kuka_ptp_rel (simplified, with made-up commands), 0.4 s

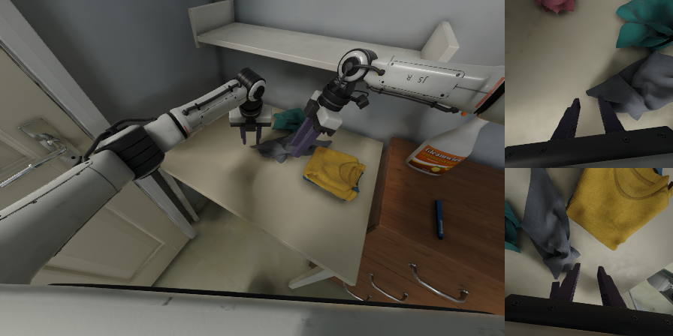R joints 95 33 -100 77 -70 72 -50, 547 -119 916, -1 31 -95, -100 -2 0, 39. L joints 72 2 -67 54 50 -86 49, 638 35 860, 27 1 -96, 5 -100 0, 40. Torso joints 345. Base. Head 3 52. Camera 145 4 1308, 62 3 -78, 5 -100 0

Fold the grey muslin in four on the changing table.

L: PTP_REL {A1 -1.74, A2 -0.04, A3 -0.90, A4 -1.94, A5 -0.42, A6 5.43, A7 -7.36}
